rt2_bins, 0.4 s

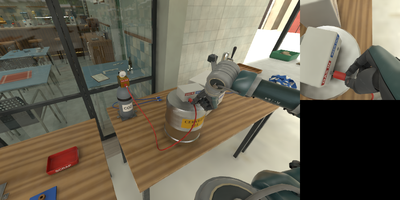R 300 -541 318, 67 8 -73, -42 -78 -47, 0, tips 10 41 124, 16 58 127, 6 43 71, -10 40 63, -21 39 57. Base. Head -44 36. Camera 100 -64 668, 59 -56 -58, -70 -72 -1

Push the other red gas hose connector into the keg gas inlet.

0 128 126 127 128 128 128 255 128 128 128 128 128 128 128 128 128 128 128 128 128 128 128 128 128 128 128 128
